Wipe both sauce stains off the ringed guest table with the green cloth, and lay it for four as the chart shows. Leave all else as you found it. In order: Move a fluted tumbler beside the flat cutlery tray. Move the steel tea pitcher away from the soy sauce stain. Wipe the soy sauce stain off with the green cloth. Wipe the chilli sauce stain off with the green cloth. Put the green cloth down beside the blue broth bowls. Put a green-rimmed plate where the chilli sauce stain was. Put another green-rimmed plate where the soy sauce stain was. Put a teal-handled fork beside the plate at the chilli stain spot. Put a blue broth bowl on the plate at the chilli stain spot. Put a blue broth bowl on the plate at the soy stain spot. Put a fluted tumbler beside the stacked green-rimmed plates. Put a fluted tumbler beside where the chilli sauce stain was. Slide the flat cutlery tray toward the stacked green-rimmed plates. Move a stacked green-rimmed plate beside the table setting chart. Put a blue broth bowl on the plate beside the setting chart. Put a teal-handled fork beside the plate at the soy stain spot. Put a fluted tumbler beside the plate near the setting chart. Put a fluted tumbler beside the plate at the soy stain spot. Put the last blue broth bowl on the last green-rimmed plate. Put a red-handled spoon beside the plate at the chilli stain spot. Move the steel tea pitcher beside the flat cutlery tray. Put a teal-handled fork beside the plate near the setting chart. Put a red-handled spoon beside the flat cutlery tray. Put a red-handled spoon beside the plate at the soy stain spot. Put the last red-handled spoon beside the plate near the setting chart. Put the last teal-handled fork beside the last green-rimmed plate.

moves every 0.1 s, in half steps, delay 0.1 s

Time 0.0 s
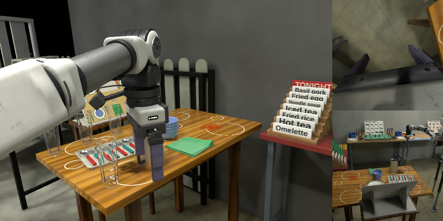C515 R487558374500600500463500593110e449514293

hold
R500494500
R500482500e500482500
R500464500e500464500
R500450500e500452500
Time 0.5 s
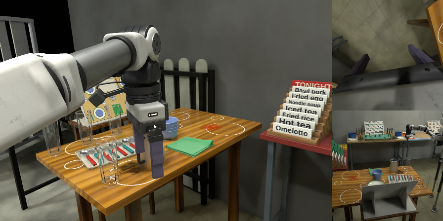C515 R487555374500600500463500593110e449513293

R500446500e500450500
R500448500e500450500
R500454500e500452500
R500468500e500460498
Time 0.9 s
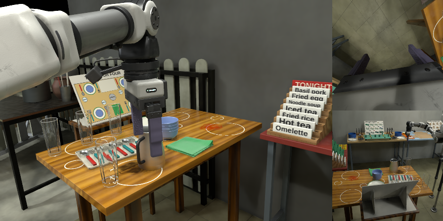C515 R487545374500600500463500593110e449503293

R500484500
hold
hold
hold
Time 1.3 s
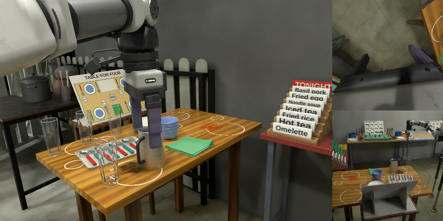C515 R487542374500600500463500593110e449498293

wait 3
B501499501
B502497503
B503495505
B505493506
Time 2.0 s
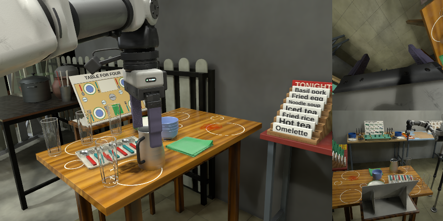C515 R487542374500600500463500593110e450498293

B506491508
B507490510
B508488511
B509487512
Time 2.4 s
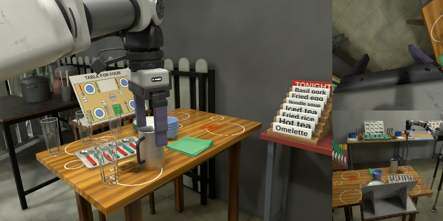C515 R490542375500600500461500592110e454498294

B510485514
B511483516
B513482518
B514480519
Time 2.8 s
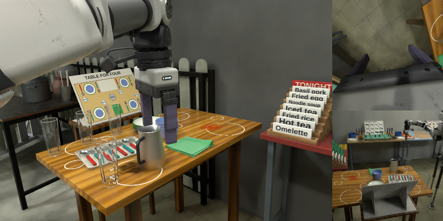C515 R494542378500600500458500591110e461498294

B515479520
B516477522
B517476523
B518474525
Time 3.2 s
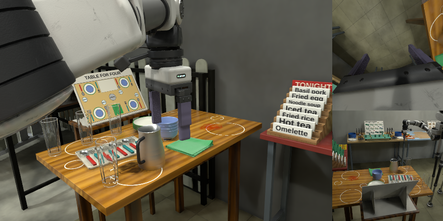C515 R500542382500600500452500588110e475498297

B519473526
B520471528
B521470529
B522468530
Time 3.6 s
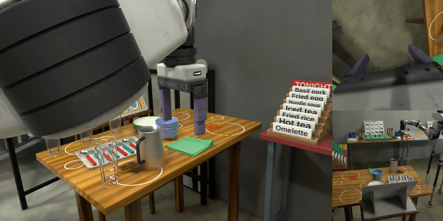C515 R507542387500600500445500584110e489498301

B523467531
B524466532
B525465534
B526464535
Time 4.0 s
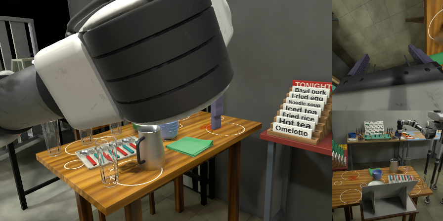C515 R515542392500600500439500579110e501498305

B527463536
B528462537
B528460538
B529459539
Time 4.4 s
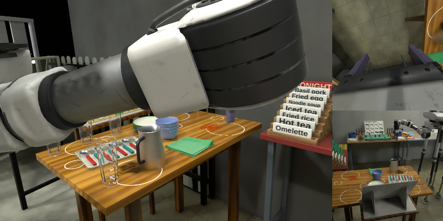C515 R523542401500600500431500573110e518498312

B530458540
B531458541
B531457541
B532457542
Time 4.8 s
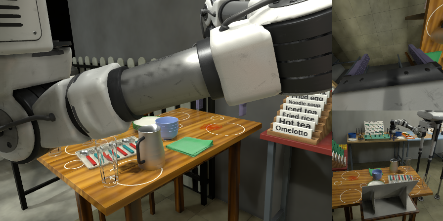C515 R532542412500600500424500564110e537498323

B532456543
B533455544
B533454544
B534453545
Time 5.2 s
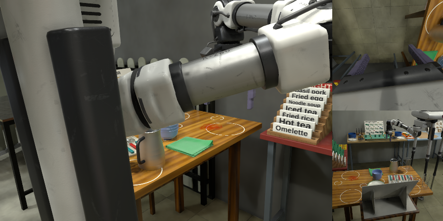C515 R539542424500600500416500555110e555498336

B534453546
B535452546
B535452546
B535452546
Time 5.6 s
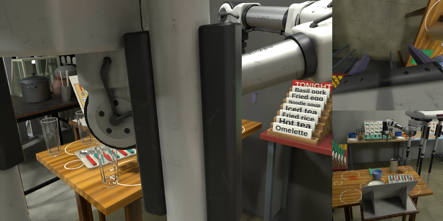C515 R546542438500600500410500544110e573498353

B535452547
B535451547
B536451548
B536451548
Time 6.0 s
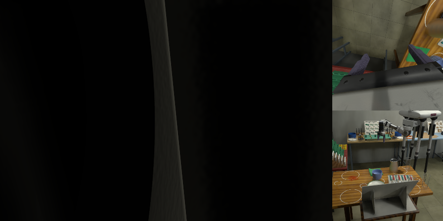C515 R551542454500600500405500530110e592498377

B536451548
B536451547
B536451547
B536451547
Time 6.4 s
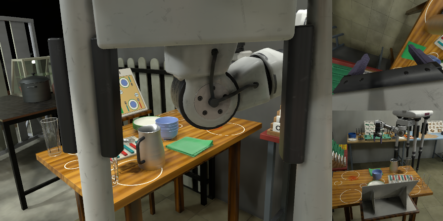C515 R553542468500600500402500518110e602498394

B535451548
B535452547
B535452547
B535452546
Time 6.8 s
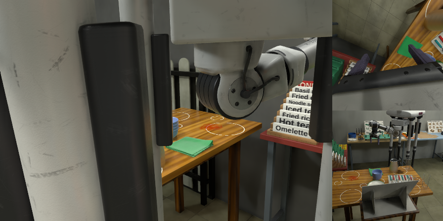C515 R554542484500600500400500505110e612498417

B535452546
B535453546
B534453545
B533454545
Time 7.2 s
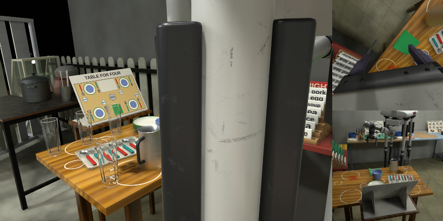C515 R553542500500600500400500492110e619498440

B533455544
B533455543
B532456542
B531456542
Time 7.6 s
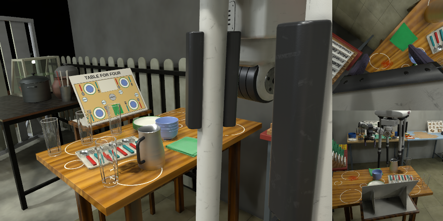C515 R549542514500600500402500479110e622498464

B531458541
B530458540
B529459539
B528460539
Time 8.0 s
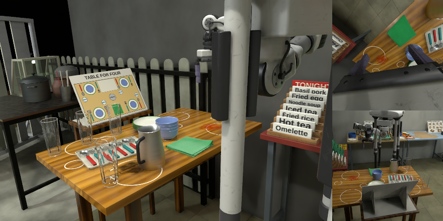C515 R545542528500600500405500468110e623498486

B528461538
B527462537
B527463535
B526465534
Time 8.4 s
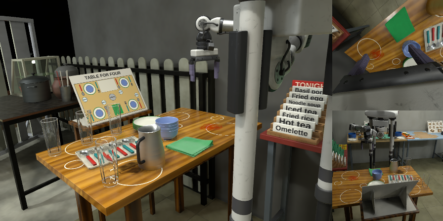C515 R539542539500600500409500458110e622498506

B525466533
B523467532
B522468530
B521469529
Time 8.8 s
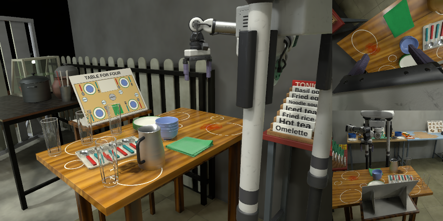C515 R533542549500600500414500450110e618498523

B521471528
B520472527
B519474525
B517475524
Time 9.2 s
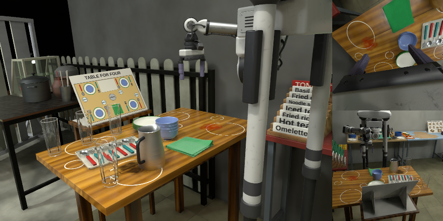C515 R527542556500600500418500443110e615498538

B516477522
B515478521
B514480519
B513481518
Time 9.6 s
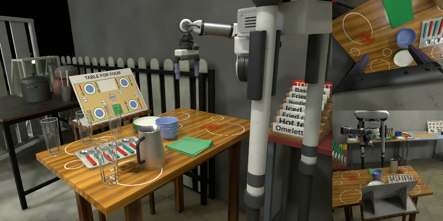C515 R522542562500600500422500438110e611498549

B512483517
B511484515
B510486513
B508487511
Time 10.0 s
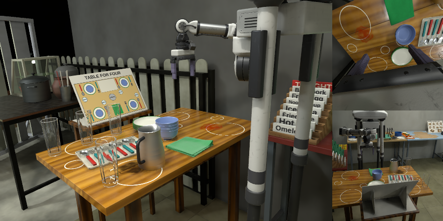C515 R518542566500600500425500434110e607498558

B507489510
B506491509
B505493507
B504495505
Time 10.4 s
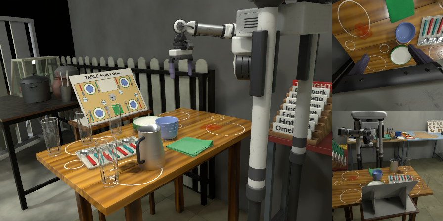C515 R516542569500600500427500432110e605498563

B502496504
hold
hold
hold
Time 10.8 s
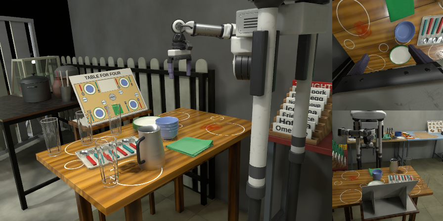C515 R515542569500600500427500431110e604498564

hold
hold
R489498481500500500483
R476498459
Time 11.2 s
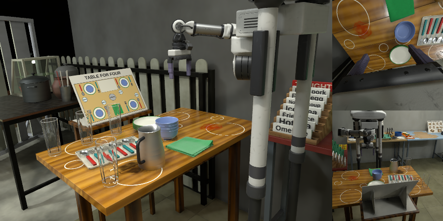C515 R515542569500600500427500431110e604498564

R455504428
R442512405
R432520388
R429524383
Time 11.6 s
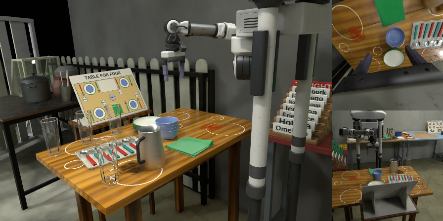C515 R505543554501600500427500431093e596496566

R428528379500502500500
R428530379498506500500
R428530379498518502500e384476494
R429530381498530502500e375492489
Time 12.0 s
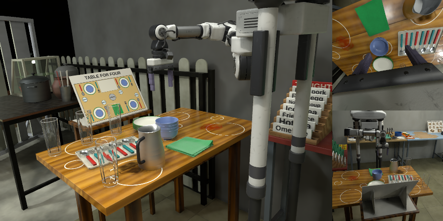C515 R491549529501600500425501433093e575493569

R429530381498540502500e367512485
R427532381498546500500
R426530379498550500500
R428526379500554502500e367504448
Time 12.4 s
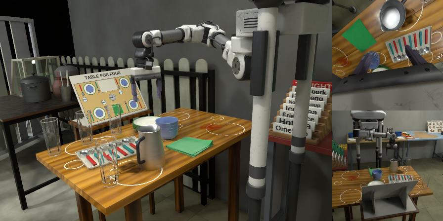C515 R477555505501600500410501457093e549492565

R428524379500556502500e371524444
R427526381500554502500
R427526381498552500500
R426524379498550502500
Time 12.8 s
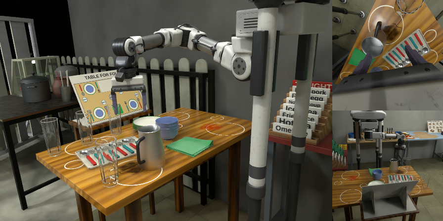C515 R462560481501600500400501494093e522494553

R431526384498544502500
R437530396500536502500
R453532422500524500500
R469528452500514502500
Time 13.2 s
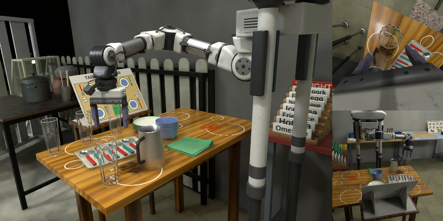C515 R449566458501600500403500522093e502495534

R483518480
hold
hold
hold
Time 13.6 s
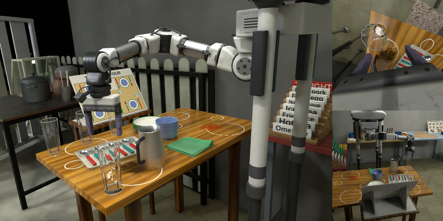C515 R446569454500600500403500526093e497498528

hold
hold
R504494487
R510488470
R517484451
